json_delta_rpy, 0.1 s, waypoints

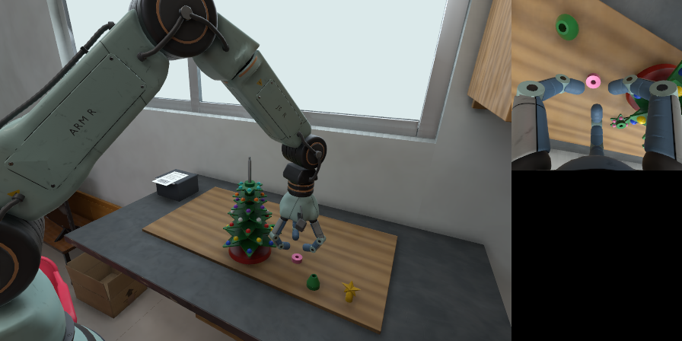R 475 -160 58, -1 1 -100, -4 100 1, 37, tips 0 -27 132, 23 13 132, -23 13 132. Base. Camera -35 -435 482, 73 58 -36, 62 -78 0

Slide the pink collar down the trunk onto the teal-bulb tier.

{"arm": {"position": {"x": 7.3, "y": -1.8, "z": -7.6}, "rotation": {"roll": -0.4, "pitch": -0.5, "yaw": 0.9}, "thumb": {"thumb_x": 0.0, "thumb_y": 0.1, "thumb_z": 0.0}, "index": {"index_x": 0.1, "index_y": 0.1, "index_z": -0.1}, "middle": {"middle_x": 0.0, "middle_y": 0.1, "middle_z": -0.1}}, "base": {"forward": 0.7, "left": -0.3, "turn_left": 0.0}}
